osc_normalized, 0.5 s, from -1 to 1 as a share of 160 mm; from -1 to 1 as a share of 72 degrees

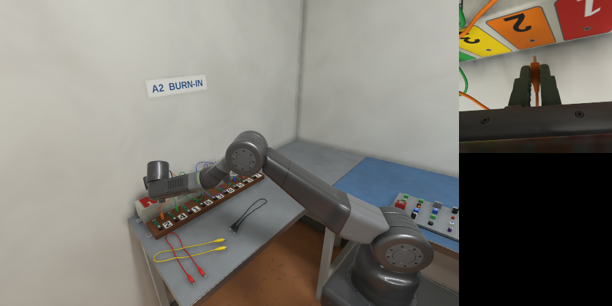R 855 313 926, 74 -18 -65, 24 97 1, 11. Base. Camera 4 563 1406, 72 -57 -39, -64 -76 -7

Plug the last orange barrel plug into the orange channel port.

[0.004, -0.003, -0.017, 0.000, 0.000, 0.000, 1.00, 0.000, 0.000, 0.000]
